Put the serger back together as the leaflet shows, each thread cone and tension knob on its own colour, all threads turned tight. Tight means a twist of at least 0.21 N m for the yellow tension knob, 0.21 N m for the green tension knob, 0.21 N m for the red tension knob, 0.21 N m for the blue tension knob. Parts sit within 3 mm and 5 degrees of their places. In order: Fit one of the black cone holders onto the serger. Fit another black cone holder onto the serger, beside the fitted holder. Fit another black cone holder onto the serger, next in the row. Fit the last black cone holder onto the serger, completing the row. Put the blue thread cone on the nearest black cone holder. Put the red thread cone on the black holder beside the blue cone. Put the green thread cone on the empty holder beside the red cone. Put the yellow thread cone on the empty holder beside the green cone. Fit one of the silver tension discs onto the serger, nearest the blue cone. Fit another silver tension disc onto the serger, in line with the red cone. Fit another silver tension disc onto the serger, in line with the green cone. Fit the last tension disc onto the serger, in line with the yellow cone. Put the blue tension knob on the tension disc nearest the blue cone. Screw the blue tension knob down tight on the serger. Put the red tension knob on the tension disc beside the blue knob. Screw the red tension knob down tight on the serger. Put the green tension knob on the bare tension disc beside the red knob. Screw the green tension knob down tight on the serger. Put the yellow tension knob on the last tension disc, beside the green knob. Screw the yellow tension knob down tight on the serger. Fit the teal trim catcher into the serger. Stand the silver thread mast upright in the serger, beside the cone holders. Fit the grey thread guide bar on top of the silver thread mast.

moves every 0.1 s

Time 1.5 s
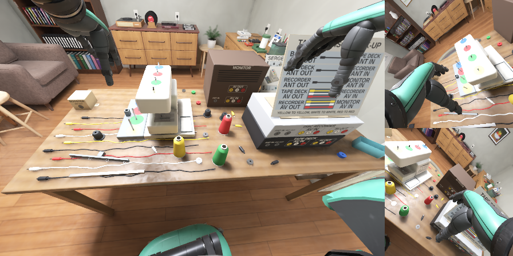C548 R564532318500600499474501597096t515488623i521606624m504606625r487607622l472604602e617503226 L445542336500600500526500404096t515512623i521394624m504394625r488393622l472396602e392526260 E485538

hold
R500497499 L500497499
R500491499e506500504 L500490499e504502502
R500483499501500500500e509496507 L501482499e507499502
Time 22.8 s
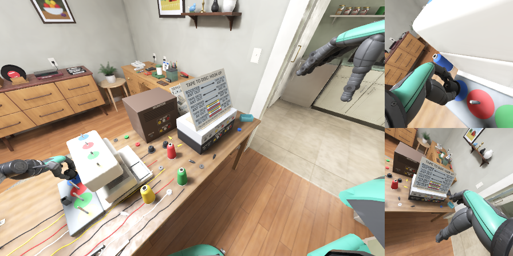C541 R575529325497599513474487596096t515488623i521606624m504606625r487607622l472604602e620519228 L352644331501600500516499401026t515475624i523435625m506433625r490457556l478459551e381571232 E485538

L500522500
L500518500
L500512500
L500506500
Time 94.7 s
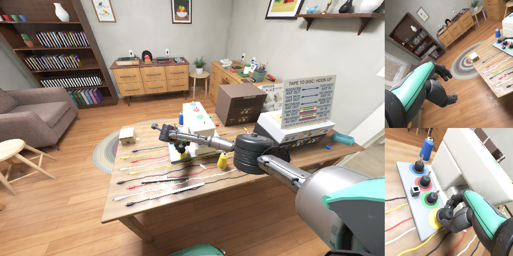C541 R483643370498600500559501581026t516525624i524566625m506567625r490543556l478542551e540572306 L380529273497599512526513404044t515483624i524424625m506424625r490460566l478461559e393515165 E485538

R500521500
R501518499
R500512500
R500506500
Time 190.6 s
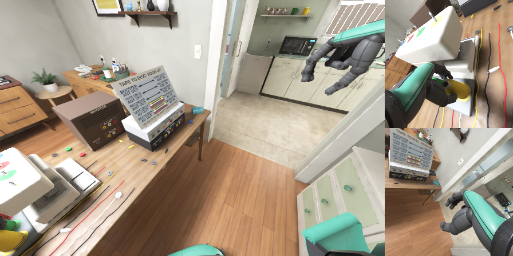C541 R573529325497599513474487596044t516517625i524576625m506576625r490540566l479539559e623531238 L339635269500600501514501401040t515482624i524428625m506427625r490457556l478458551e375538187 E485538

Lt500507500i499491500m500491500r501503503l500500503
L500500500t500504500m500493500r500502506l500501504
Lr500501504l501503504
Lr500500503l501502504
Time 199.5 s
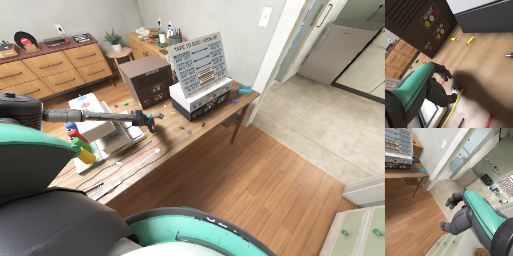C551 R615525265505599512534487593044t516517625i524576625m506576625r490540566l479539559e606527165 L432652374500600500519500402042t515482624i523424625m506424625r490460566l479461560e395550300 E520548

L500515499t500497500i500502500m500501500
L500511500t500490499i500504499m500504499r500500498l500500498
L500507500t500499500i500501500m500501500r499500500l501500500
L500504500t500493499i500504499m500504499r500500499l500500499
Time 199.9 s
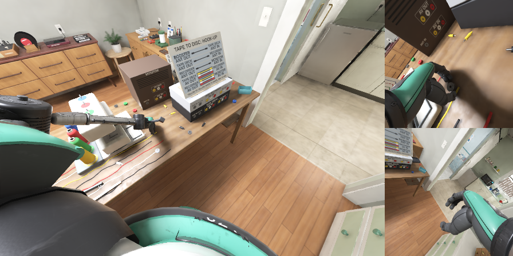C551 R615525265505599512534487593044t516517625i524576625m506576625r490540566l479539559e606527165 L432658373500600500519500402034t515476624i523428625m506427624r490460565l479461559e397553301 E520548

Lt500504501i500499501m500500501r500500501l500500501
Lt500504501
Lt500506501
hold
Lt500506501
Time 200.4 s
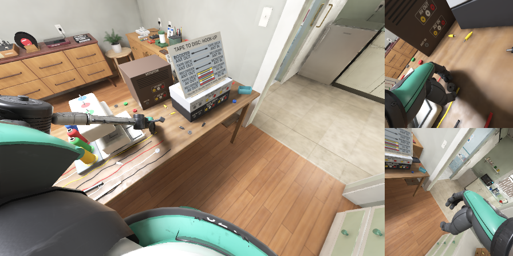C551 R615525265505599513534487593044t516517625i524576625m506576625r490540566l479539559e606527165 L432658374500600500519500402035t515478624i523428626m506427625r490460566l478461560e397553301 E520548

L500501499i501498500
Lt500500501i501503500m500503500
L500500499t500496500i500506500m500505500
Lt500495500m500505500
Lt500494500i500506500m500505500
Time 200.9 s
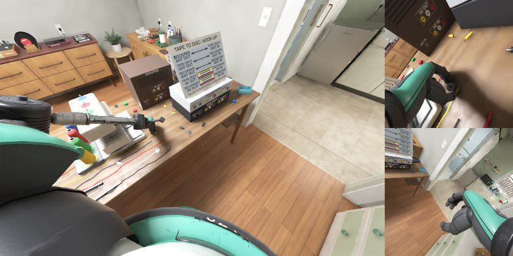C551 R615525265505599513534487593044t516517625i524576625m506576625r490540566l479539559e606527165 L432658374500600500519500402028t515476625i524433626m506432625r490460566l478461560e397553301 E520548

Lt500495500i500506500m500505500
Lt500494500i500506500m500505500
Lt500494500i500506500m500505500
Lt500498500i500506500m500501500
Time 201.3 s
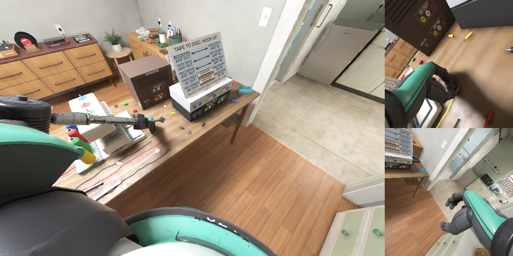C551 R615525265505599513534487593044t516517625i524576625m506576625r490540566l479539559e606527165 L432658374500600500519500402020t515473625i524439626m506437626r490460566l478461560e397553301 E520548

Lt500494498i499502499m500502499
Lt501490497i499503498m500504498r500500498l500500499
L500501500t501485496i499504498m500506498r500500497l501500497
Lt501488497m500505498
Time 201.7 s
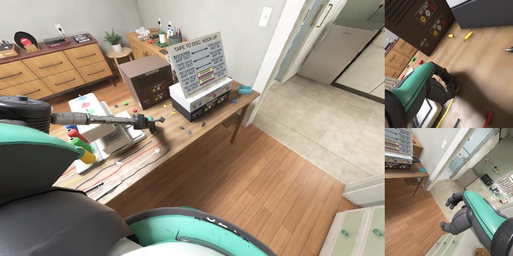C551 R615525265505599513534487593044t516517625i524576625m506576625r490540566l479539559e606527165 L432658374500600500519500402019t515472625i524440625m507437625r490460564l479461558e397553301 E520548

Lt501488497r500500497l501499497
Lt501490498r500500497
Lt500491498i499503499l500500498
Lm499505498r500500497l500500498
Lt501490498i499504499m499506498l500500498
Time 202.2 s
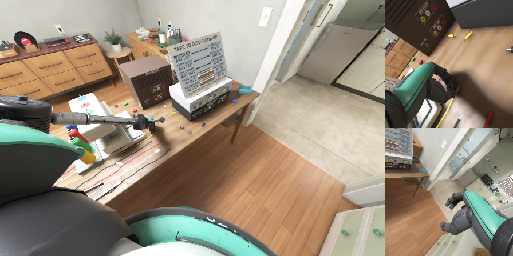C551 R615525265505599513534487593044t516517625i524576625m506576625r490540566l479539559e606527165 L432658374500600500519500402018t515472625i524440625m507437626r490460560l479460555e397553301 E520548

L500500500t501491498i499503499m499505498r500499497l500499498
L500496500m500505498l500499498
L500489500
L500476501t500491498r500499499l500499499
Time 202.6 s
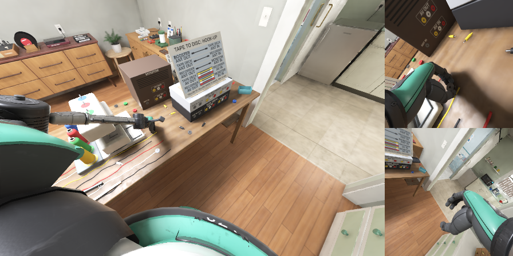C551 R615525265505599512534487593044t516517625i524576625m506576625r490540566l479539559e606527165 L433656373500600500519500402018t516472625i523440625m506437625r490459558l478459552e396552300 E520548

L500464500
L500453499r500499499e484477490
L499446499t500490498i500504499m500506498r499499499
L499443500t500488497i500505499l500500499
